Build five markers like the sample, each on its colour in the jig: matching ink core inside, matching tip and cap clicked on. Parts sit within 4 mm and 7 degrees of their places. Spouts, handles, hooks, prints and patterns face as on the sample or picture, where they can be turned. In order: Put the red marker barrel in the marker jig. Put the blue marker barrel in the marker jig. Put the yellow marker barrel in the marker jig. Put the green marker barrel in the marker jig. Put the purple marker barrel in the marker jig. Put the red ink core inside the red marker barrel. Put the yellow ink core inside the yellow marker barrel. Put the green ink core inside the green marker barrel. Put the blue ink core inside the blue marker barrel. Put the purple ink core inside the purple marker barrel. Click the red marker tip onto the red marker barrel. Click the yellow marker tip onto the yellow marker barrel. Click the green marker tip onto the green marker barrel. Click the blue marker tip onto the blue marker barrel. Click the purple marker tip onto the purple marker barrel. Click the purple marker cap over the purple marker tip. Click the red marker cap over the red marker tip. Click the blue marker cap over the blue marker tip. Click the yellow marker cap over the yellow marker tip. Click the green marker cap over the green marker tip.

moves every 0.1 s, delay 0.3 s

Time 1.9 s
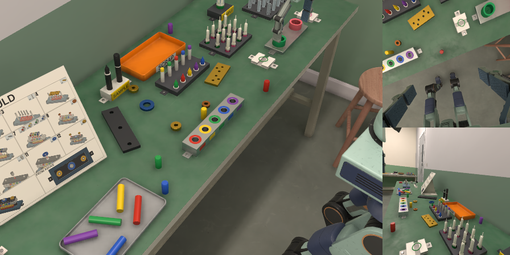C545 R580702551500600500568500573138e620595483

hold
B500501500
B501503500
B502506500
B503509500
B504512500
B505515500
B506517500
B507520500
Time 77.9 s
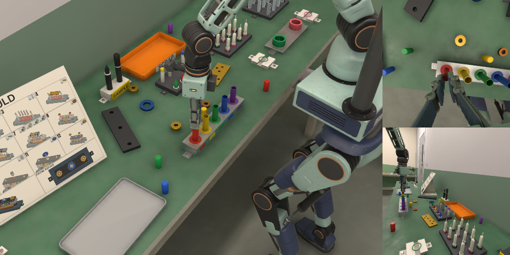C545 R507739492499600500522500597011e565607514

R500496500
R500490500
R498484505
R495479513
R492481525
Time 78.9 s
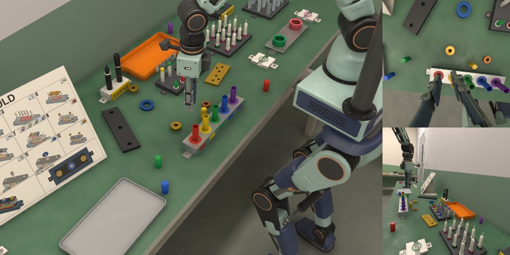C545 R502729505499600500523500597025e569603519

R482503553
R482503552
R482503551
R482503551
R482505551
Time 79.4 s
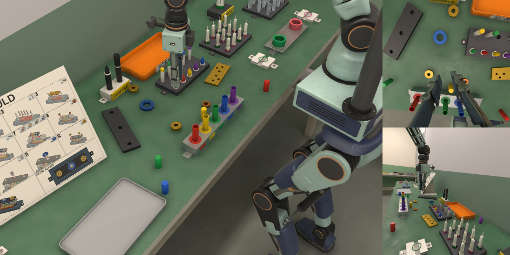C545 R492730533500600500523500597025e564608531

R482507550
R486512540
R491518525
R496522513
R498524504
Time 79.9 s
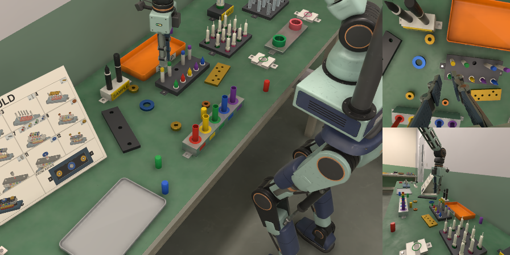C545 R483732558500600500523500597025e557617544

R499520500
R500512499
R500505500
hold
hold
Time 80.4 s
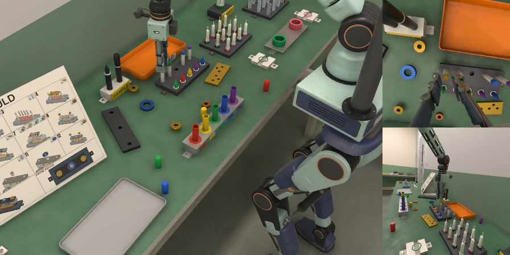C545 R480744565500600500523500597025e551625548

hold
R499500498500500500496
R499501498500500500475
hold
R500501499
hold
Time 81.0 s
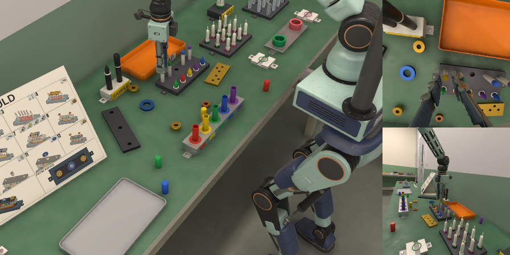C545 R480745565500600500523500597025e551625548

hold
R500500500
R500499500
R500493500
R500485500
